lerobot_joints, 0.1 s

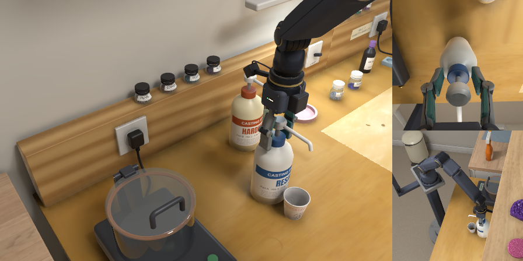R joints -14 40 5 93 -4 47 -25, 556 139 171, 0 1 -100, 71 -71 0, 51. Camera -63 228 665, 78 10 -62, 12 -99 -1
{"j1.pos": -13.5, "j2.pos": 40.1, "j3.pos": 5.3, "j4.pos": 92.5, "j5.pos": -4.2, "j6.pos": 47.4, "j7.pos": -24.6, "grip.pos": 53}

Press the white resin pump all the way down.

{"j1.pos": -13.6, "j2.pos": 40.1, "j3.pos": 5.2, "j4.pos": 92.6, "j5.pos": -4.3, "j6.pos": 47.4, "j7.pos": -24.5, "grip.pos": 59}
